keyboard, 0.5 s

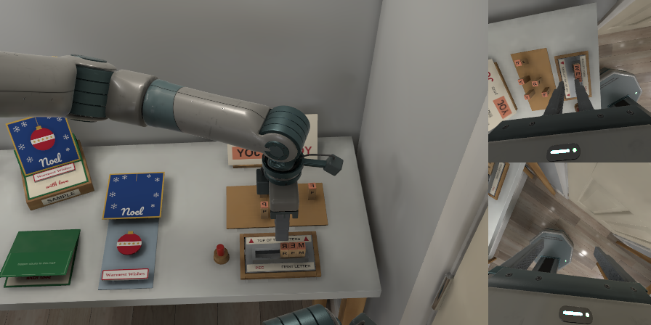R 36 779 217, 0 100 0, 46 0 -89, 128. L 39 929 631, 0 100 0, 1 0 -100, 26. Base. Camera 1007, -3 76 65, 100 3 0

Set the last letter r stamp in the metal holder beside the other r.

R> w1 L> f18 w75 e2
